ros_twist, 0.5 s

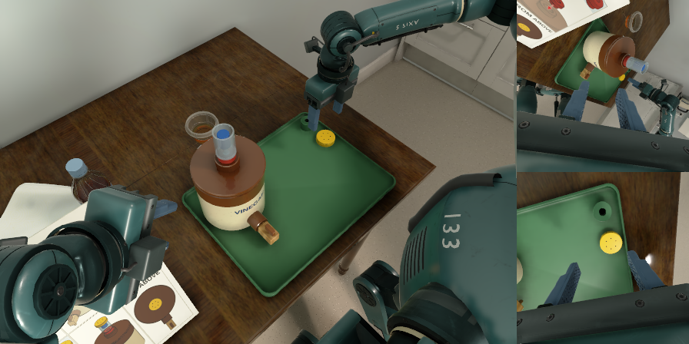R 464 -170 104, 0 0 -100, 0 -100 0, 70. L 359 272 303, 33 -55 -77, 38 -66 64, 40. Base. Camera 123 305 707, 44 -36 -82, -65 -76 -2

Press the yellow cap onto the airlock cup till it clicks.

right_twist: {linear: {x: -0.002, y: -0.037, z: -0.088}, angular: {x: -0.01, y: 0.00, z: 0.00}}
right_gripper: {position: 0.070}
left_twist: {linear: {x: 0.000, y: 0.000, z: 0.000}, angular: {x: 0.00, y: 0.00, z: 0.00}}
left_gripper: {position: 0.040}
cmd_vel: {linear: {x: 0.000, y: 0.000}, angular: {z: 0.000}}
